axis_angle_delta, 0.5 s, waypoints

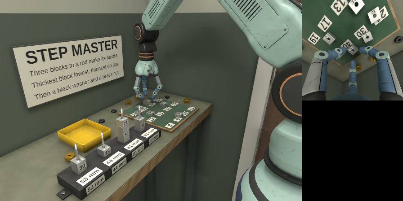R 504 -176 41, 0 1 -100, 95 31 0, 38, tips 0 -27 146, 23 14 146, -24 14 146. Base. Camera 12 482 354, 54 -75 -38, -82 -58 -1

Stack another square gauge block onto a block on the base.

position: 0.0 0.0 -2.3; gripper: 3.7; thumb: 0.0 0.2 0.0; index: -0.2 -0.1 0.0; middle: 0.2 -0.1 0.0
base: 0.0 0.0 0.0
